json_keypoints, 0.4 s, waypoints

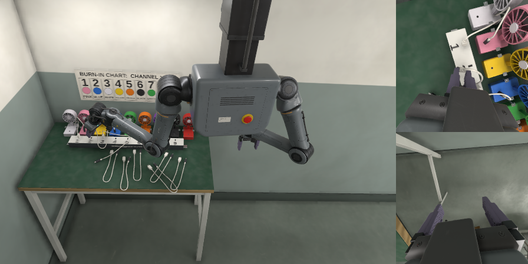R 219 -235 26, 0 0 -100, 0 -100 0, 94. L 323 672 102, 23 37 -90, 84 -55 -2, 15. Base. Camera -945 324 1133, 76 -16 -63, -15 -99 7
{"right": {"points": [219.0, -235.0, 146.2, 219.1, -178.0, 26.2, 219.1, -292.0, 26.2]}, "left": {"points": [296.0, 627.5, 210.1, 337.8, 662.5, 101.8, 308.6, 681.5, 102.3]}, "base": [0.0, 0.0, 0.000]}

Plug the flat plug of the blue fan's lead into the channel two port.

{"right": {"points": [218.8, -234.8, 146.3, 219.0, -177.7, 26.4, 218.9, -291.7, 26.3]}, "left": {"points": [319.5, 606.2, 199.1, 348.1, 659.5, 95.0, 329.2, 665.8, 94.9]}, "base": [0.1, 0.0, 0.000]}
